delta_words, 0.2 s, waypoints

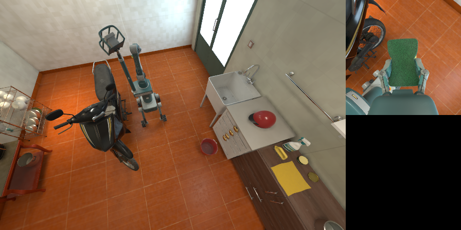R -615 1280 1769, -54 79 28, 47 1 88, 46. Base. Camera 1493, 0 88 47, 100 0 0

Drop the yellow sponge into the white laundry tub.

R right 23 up 3 away 15 cw 3 close 2 B500500500
